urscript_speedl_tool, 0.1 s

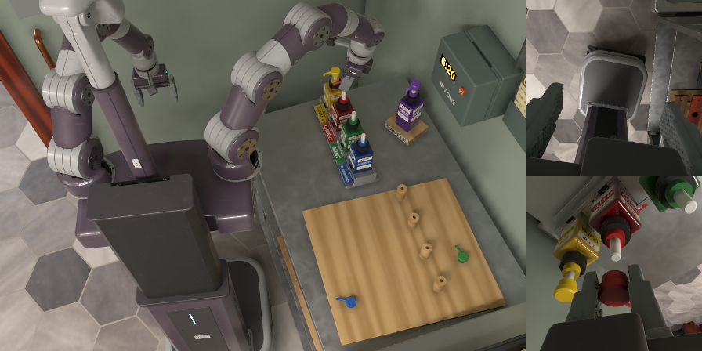R 147 1266 1136, -22 97 11, -28 5 -96, 28. L -424 1293 1132, 0 100 0, 100 0 9, 94. Base. Camera 1511, -7 84 54, 100 8 0

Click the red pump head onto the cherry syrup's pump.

speedl(in_tool([0.005, 0.002, 0.030, -0.04, -0.02, 0.06]), a=5) # right
rq_move(203) # right
speedl(in_tool([0.000, 0.000, 0.000, 0.00, 0.00, 0.00]), a=5) # left
rq_move(0) # left
set_base([0.000, 0.000, 0.00])
